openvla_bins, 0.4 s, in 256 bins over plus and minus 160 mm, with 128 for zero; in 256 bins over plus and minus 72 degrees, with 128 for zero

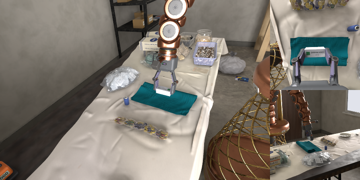R 118 -5 648, -1 91 42, -86 -22 46, 60. Camera 457, -10 -81 -57

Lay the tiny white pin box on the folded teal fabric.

128 132 130 128 128 128 154
